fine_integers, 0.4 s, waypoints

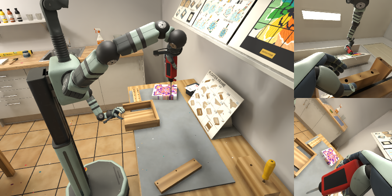R 513 -353 472, 4 14 -99, 34 93 15, 25, tips -17 18 97, 20 50 103, 6 61 105, -11 61 102. L 313 -15 22, 37 -93 -6, -10 3 -99, 38, tips 13 -14 104, 17 -65 105, 4 -65 105, -10 -65 102. Base. Camera 107 -1084 816, 31 79 -53, 92 -40 -7
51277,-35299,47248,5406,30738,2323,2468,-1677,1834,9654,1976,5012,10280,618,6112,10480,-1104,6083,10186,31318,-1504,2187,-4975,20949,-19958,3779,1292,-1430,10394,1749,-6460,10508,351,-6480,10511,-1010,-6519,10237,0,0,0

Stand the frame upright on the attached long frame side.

51229,-35309,47354,5401,30728,2312,1011,922,6434,7853,1649,3088,9296,512,4514,9880,-899,5261,9986,32393,-4280,2072,-4978,20904,-19848,3807,1261,-1490,10396,1769,-6414,10506,354,-6484,10507,-1008,-6535,10240,-1,1,5
